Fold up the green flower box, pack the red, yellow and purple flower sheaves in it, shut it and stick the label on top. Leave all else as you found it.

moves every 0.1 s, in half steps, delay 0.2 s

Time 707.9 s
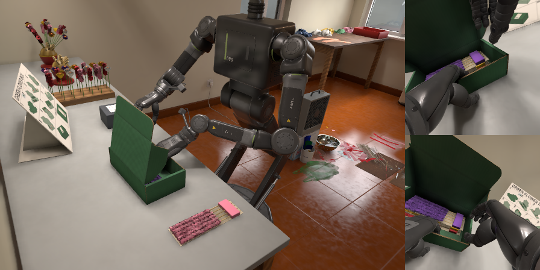C530 R451635500493595470419477446040t515520624i521574626m504574625r487575621l472577609e464626600 L472667484471594520581513557018t515470624i521437625m504437625r487436622l472434609e582630467

R430482536490488465500e463444572
R431490509488488466500e467454539
R432496485488488464500
R438500473488488466500
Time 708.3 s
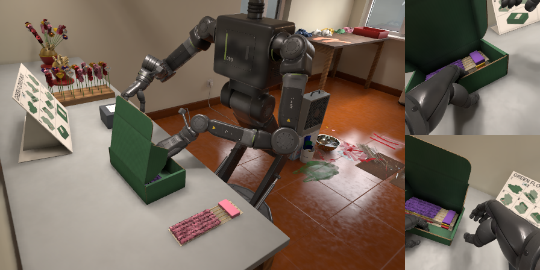C530 R439631508516592464420491440040t515519624i521574626m504574625r487575621l472577609e457616615 L472667484471594520581513558018t515470624i521437625m504437625r487436622l472434609e582630468

R449498473490490472500 Lr500495503
R463500477493492479500
R480500486496496489500
Lr499495503
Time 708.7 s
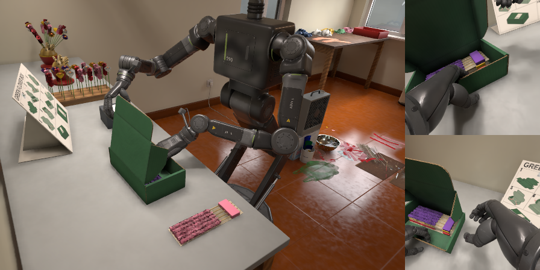C530 R429631504537584460424502435040t515519624i521574626m504574625r487575621l472577609e453613611 L472668484471594520581513558018t515470624i521437625m504437625r488436622l472434609e582630467

R499500498
R499500498500500500500
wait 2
R536508488
R566514477
